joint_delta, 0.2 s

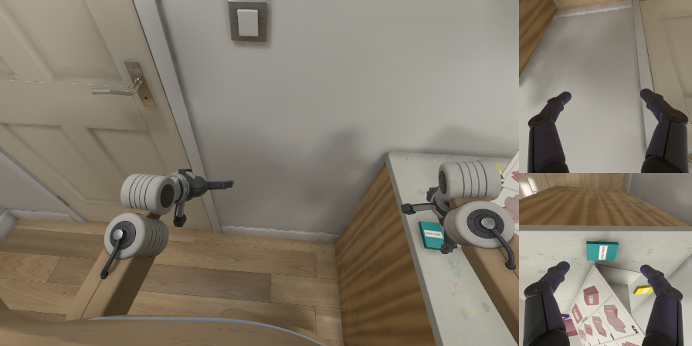R joints 26 16 -31 91 18 -102 -4, 463 -312 94, 23 -31 -92, 96 23 16, 109, tips 0 -63 146, 0 62 147. L joints -10 -2 -6 122 11 -69 -91, 415 256 110, 67 -3 -74, -8 99 -11, 106, tips 0 61 146, 0 -61 147. Torso joints 591. Base. Head 16 53. Camera 87 20 652, 58 17 -80, 27 -96 0

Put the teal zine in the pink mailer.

R566487469372484495521500i500500500 L500500500500499500500500t500500500i500501500 E499500
